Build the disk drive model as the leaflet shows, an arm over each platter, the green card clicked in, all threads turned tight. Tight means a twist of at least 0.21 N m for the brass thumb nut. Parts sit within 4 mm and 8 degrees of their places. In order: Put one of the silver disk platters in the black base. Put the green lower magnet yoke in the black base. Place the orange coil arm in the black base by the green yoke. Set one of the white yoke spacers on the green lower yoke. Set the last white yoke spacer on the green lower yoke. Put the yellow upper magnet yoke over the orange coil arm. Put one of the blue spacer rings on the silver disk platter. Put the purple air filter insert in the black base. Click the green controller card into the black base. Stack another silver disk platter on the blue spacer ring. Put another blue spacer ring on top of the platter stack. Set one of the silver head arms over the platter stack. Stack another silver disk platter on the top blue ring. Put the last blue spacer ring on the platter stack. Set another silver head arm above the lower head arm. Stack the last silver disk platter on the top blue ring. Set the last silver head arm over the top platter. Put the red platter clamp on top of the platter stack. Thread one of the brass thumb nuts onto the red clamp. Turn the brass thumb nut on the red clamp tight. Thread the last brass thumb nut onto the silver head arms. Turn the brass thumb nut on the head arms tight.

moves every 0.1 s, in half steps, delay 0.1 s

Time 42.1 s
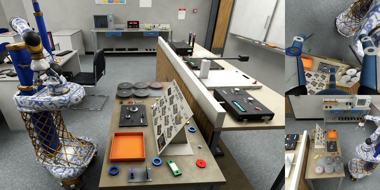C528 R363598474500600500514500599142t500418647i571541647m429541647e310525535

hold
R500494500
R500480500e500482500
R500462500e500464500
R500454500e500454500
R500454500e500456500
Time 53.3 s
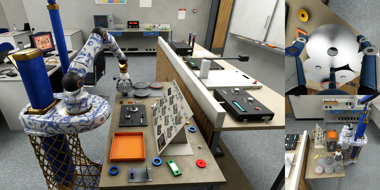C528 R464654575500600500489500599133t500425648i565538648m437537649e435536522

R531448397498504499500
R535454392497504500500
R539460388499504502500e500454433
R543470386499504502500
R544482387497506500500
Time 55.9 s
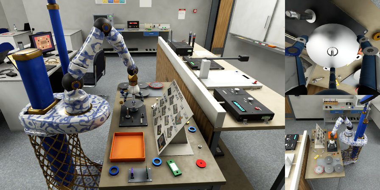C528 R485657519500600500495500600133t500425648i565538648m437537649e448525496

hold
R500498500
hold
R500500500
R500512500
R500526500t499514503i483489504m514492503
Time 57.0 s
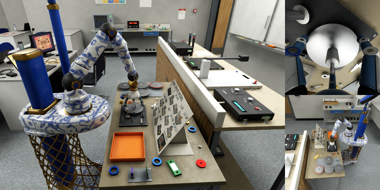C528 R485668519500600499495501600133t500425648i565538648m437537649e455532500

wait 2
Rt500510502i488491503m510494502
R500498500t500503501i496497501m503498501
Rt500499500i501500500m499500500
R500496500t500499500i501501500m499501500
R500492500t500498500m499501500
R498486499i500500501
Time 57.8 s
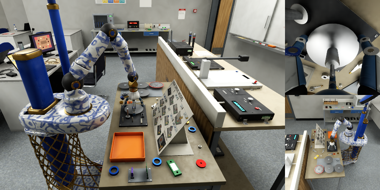C528 R485668519500600500495500600137t500423648i567539648m435538648e455531500

R498482499t500498500m500500501
R500478500t500497500i501500500m499500500
R500480500t500497499i502501499m497501499
R500484500i503501498m496502498
Rt500499499m496502498
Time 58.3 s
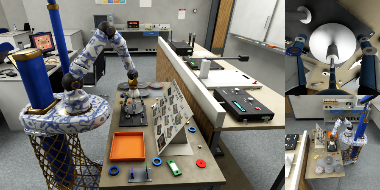C528 R485663518500600500495500600142t500419647i568540648m433539648e452528498

Rt500499500i502501499
R500500500
Rm499501500
R500496500t500503500i497499500m502499500
R500484500t500509500i492496500m507496500
R500468500503500500500t500512500i490494500m510494500e479480491
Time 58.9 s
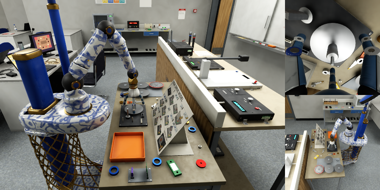C528 R485662519500600500495500600142t500420647i569540647m431540647e451527497

R498448499t500510500i490494500m509494500e465470483
R499436492500500500500t500508500i491494500m509495500e460464473
R497440465t500506500i490494500m509495500
R496452435t500505500i490494500m509495500
R498466403t500506500i490495500m509495500
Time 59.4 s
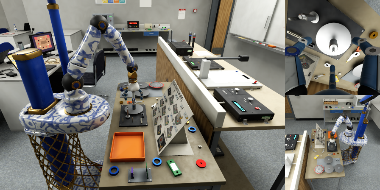C528 R484647512501600501495499600107t500436647i552530647m447531647e442519489

R502476382t500507500i490495500m509495500
R507482373t500508500i490494500m510494500
R510486369t500508500i490494500m510494500
R513490372t500508500i496497500m509495500
R517492370t500508500i496497500m504498500
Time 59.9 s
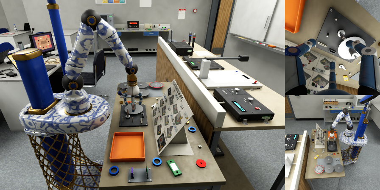C528 R486643483500600501495499600081t500446647i539522647m460523647e439514472

R520494373t500508500m504498500
R522496377497504500500i499500500m501499500
R524498386497520500500t500506499i490495498m510494498e522510472
R527498386497538500500t500502500i499500500m501499500e529514477
R530500386497552500500t500504499i497498499m503498499
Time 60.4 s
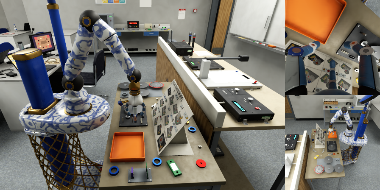C528 R492642452500600501504499600064t500456647i533519646m467519646e444516462

R536502381497558500500t500502500i503502501m496502501
R542504380498560499500
R544506384498558499500
R548508385498560499500m499501500
R556510388498560499500
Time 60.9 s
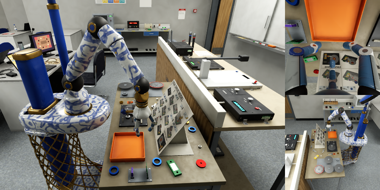C528 R503643421500600501553499585066t500459647i535520647m465520647e456524452

R566514392498560499500
R571518401498556499500
R575522416498550499500
R579526433498542499500
R590534454498526496500
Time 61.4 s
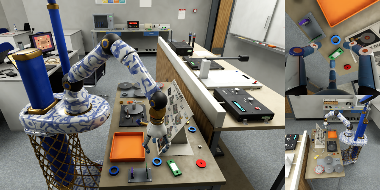C528 R521647396499600501587501549066t500459647i535520647m464521647e472544441

R599544472e553602476
R592550497
R579552517
R549542522
R526532516
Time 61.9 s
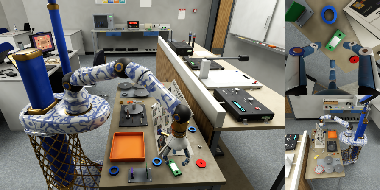C528 R543660393500600500591500542066t500459647i535520647m464521647e482566437

R511518509
hold
hold
hold
R495508493500506500500
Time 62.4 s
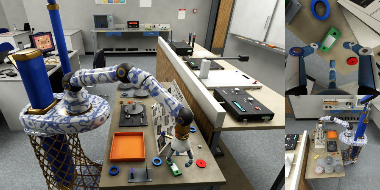C528 R544662394501600500591499542066t500459647i535520647m464521647e482568437

R490520487500514500500
R492536488500516500500
R495544493500512500500
R498542499
R498530499500502500500
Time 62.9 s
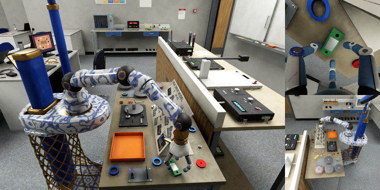C528 R543670392500600500594500533066t500459647i535520647m464521647e483573436

R500516500
hold
hold
Rt500503500i497499500m503498500
Rt500509500i492496500m508496500
Rt500512500i489494500m511494500
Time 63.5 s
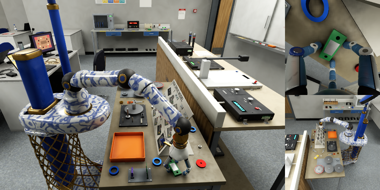C528 R543672393500600500594499533064t500460647i535520647m466520647e483574435

Rt500512500i489494500m511494500
Rt500501499i499499499m501499499
Rt500505497i496497497m505496497
Rt500510496i490493495m511492494
Rt500512496i488492495m513490494
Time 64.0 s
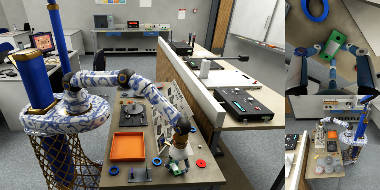C528 R543673392500600500594500533046t500467646i526516645m474516646e483574435

R498498499t500514496i488491496m512490495
R497486500t500516495i492491497m507490497
R493468499i495491497
R472444500500496500500t500515495i497490497m503490498
R443430503500490500500
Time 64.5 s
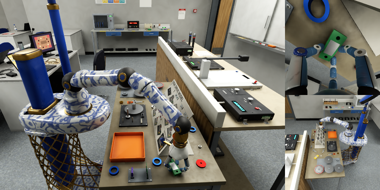C528 R542669392500600500594500533038t500468646i519515644m481515644e482568436

R418430519500478500500i497489497m503489497
R404444541500468503500
R402456565500460503500i498489497m502489497e449392544
R409464578500460503500
R418470593500458503500
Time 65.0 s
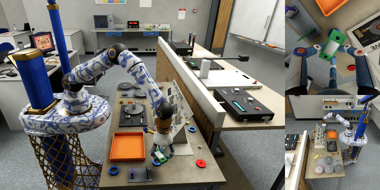C528 R520655401501600499583499556038t500467646i520514644m481514644e469539445

R426478599502460504500i499489497m501489498
R434482608502460504500
R440484613500458503500
R444488614500458503500i500489498m500489498
R448492617500458503500
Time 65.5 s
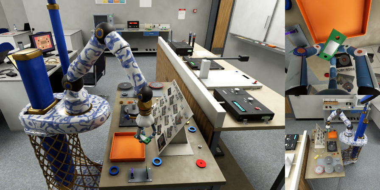C528 R502650428501600499558500582038t500466647i520513644m481513644e455523457

R453494616503460502500
R456496619503460502500
R458498617502460501500
R458502620502458501500e473486550
R458508620502458501500e480492551
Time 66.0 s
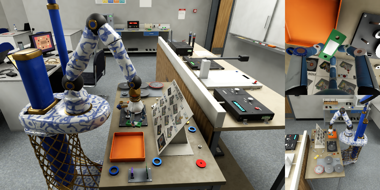C528 R488649461501600500521500598038t500466647i520513645m481513644e446517468

R457514614500462503500
R460520598502470501500
R466524578502478501500
R477526548502488501500
R490522522
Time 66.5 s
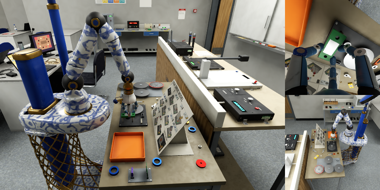C528 R478655484500600500496500600038t500466647i520513645m480513644e446518479

R495512506
R499502502500500500500t500517494m499489499
hold
hold
R501502498
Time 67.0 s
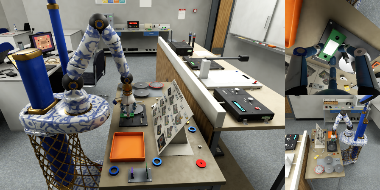C528 R478657485500600500496500600038t500466647i520512645m480513645e447519480

R503504500500498500500
R503506500
R501506498
R500506500
R500506500
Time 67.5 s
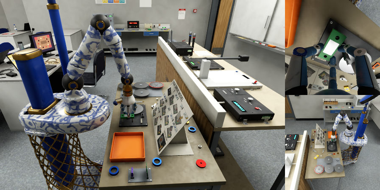C528 R478659485500600500495500600038t500466647i520512644m480513645e449520480

R500504500
hold
hold
R500510500
R498522499
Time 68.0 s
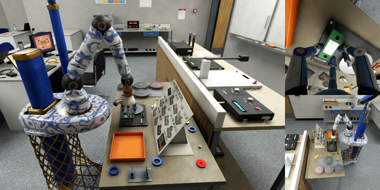C528 R478660485500600500495500600038t500466647i520513644m480513645e451521480

R500534500
R500536500
R500530500
R500520500
R498510499
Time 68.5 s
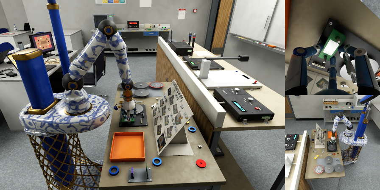C528 R478668485500600500495500600038t500466647i520512644m480513645e459527481

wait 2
Rt500514496i500493499m500492498
R501498498t500505499i500497500m500497500
Rt500499500i501500500m499500500
R500496500t500499500i501500500m499500500
R500492500t500498500i502500500m498500500
R500484500t500498500i503500500m497501500
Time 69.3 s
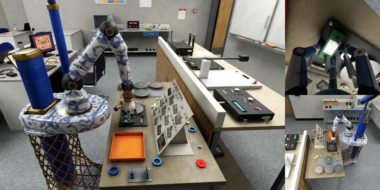C528 R478668485500600500495500600042t500464647i521514645m479514645e458527481

R500468500t500496499i507503500m493503500
R497450500t500497500i509504501m490504501
R489424501500502500500t500499500
R481402508500504500500t500502500i505502501
R475402531500510500500i503501501
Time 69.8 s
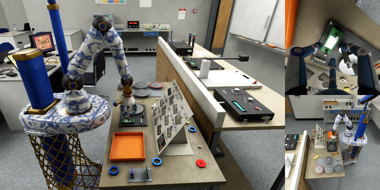C528 R477655485500600500496500600056t500461647i530518646m470518646e442516478

R475416560500516503500
R491446595500520503500
R512474620500524503500
R529500631500524500500
R536516628500524500500e534534579
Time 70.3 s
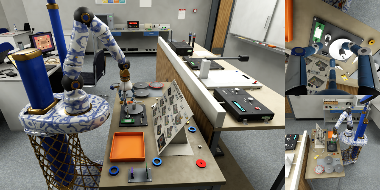C528 R475640506500600500513500599057t500462647i532518647m469518646e432514485

R537528627503524500500m499500500e538544587
R539536628503524500500
R536544621503522500500
R532552617503522500500
R521558601503514500500
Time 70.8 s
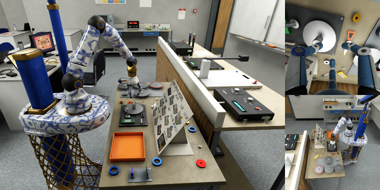C528 R484649538499600499533501594058t500463646i532518647m468518646e442528508

R513558582502508497500
R504548552
R500534526
R498518509
R500508503
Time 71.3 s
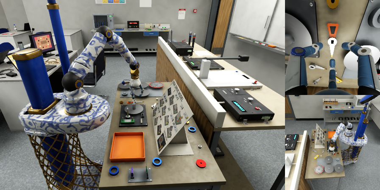C528 R486661554500600499538500593058t500463646i532518647m468518646e445538517

R500502500502500501500
R500500500
hold
R498500499t500503500i498499500m502499500
R492508494500502500500t500505500i496498500m504498500
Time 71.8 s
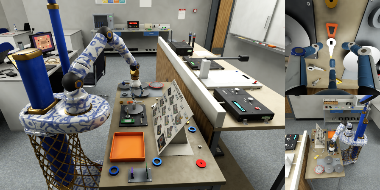C528 R486661554500600500538500593057t500463646i531518647m468518646e445538517

R486520492500506500500
R488536493500506500500t500505500i496498500m504498500
R493546497500504500500t500502500
R498542499t500508498i490494497m509495497
R500528500t500501500i499499500m501500500
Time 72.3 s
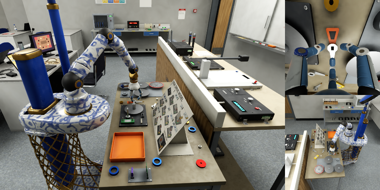C528 R484669552500600500541500591046t500469646i527516647m473515646e447542520

R498514499t500506499i494496498m506497499
Rt500497501i504502501m497502502
Ri503502501
Rm496502502
Rt500502501i499499501m499500502
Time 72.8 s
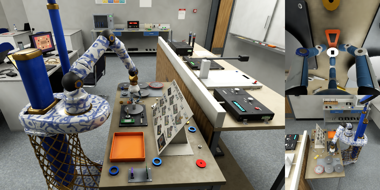C528 R484671552500600500541500591041t500471646i525514646m477514645e448543520

R500500500t500504500i496498500m502499501
Rt500505500
R500500500t500506500i495498500m503498501
Rt500505500i496498500m503498500
Rt500505500i496498500m504498500
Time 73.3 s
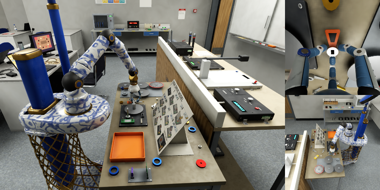C528 R484671552500600500541500591031t500477647i520512647m479512647e448543520

Rt500501500i496497500m504498500
Ri500499500m504498500
Rt500505498i495497498m504498498
Rt500510496i490494495m509495496
Rt500513494i485492492m513493493
Rt500512495i486492493
R500498500m512492494
R500478497
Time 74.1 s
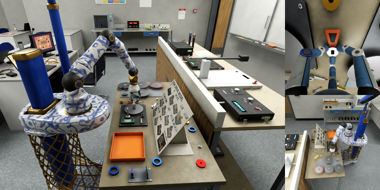C528 R484671552500600500541500591026t500479646i518511646m481511646e448543520

R496456489500498500500
R489442466500482500500e478450467
R481440441500464500500
R473444422500442500500
R470448409497428500500
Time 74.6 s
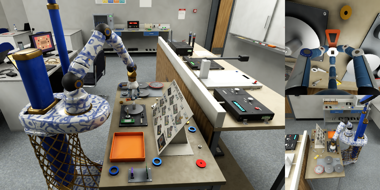C528 R479657539501600501512499599026t500479646i518511646m481511646e443530509

R469450404497420500500
R471448402497416500500
R476448402499418502500
R482448401497418500500
R490452397497416500500
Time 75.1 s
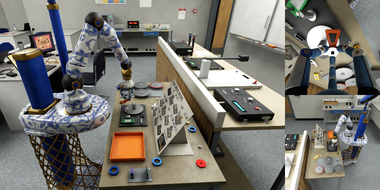C528 R474645517501600501448499586026t500479646i518511646m481511646e437515486

R498460396496418502500
R505486404496432502500
R509510418497448500500
R508524448499470502500
R504526475
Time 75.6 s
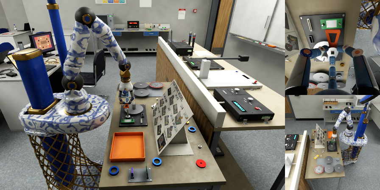C528 R475643495500600501412499547026t500479646i518511646m481511646e435512473

R502516494498498499500
R498506499
hold
hold
R503504500
